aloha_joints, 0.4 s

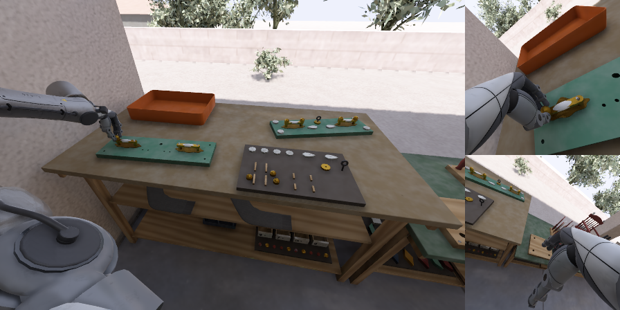R joints 15 137 -14 127 109 -36 36, 501 -451 255, 0 0 -100, 100 0 0, 104, tips 9 -10 133, 25 112 135, 7 113 135, -11 113 131. L joints 50 116 -82 99 83 -28 43, 452 783 66, -1 0 -100, -84 -54 1, 12, tips 16 -36 134, 26 -63 135, 6 -64 135, -11 -46 60. Torso joints 573. Base. Head 29 39. Camera 127 43 484, 68 38 -63, 49 -87 0
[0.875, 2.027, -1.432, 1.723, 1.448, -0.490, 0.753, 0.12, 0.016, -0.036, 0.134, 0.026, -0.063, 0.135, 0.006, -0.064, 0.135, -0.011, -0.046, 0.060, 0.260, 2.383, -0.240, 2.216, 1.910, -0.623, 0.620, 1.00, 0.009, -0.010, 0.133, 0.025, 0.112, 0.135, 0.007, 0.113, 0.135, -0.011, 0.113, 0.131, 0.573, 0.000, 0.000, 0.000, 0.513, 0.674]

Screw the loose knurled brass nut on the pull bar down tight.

[1.016, 1.968, -1.462, 1.453, 2.299, -0.633, -0.499, 0.00, 0.016, -0.048, 0.130, 0.024, -0.057, 0.133, 0.006, -0.058, 0.133, -0.011, -0.046, 0.060, 0.261, 2.384, -0.240, 2.217, 1.910, -0.623, 0.621, 1.00, 0.009, -0.010, 0.133, 0.025, 0.112, 0.135, 0.007, 0.113, 0.135, -0.011, 0.113, 0.131, 0.573, 0.000, 0.000, 0.000, 0.511, 0.675]
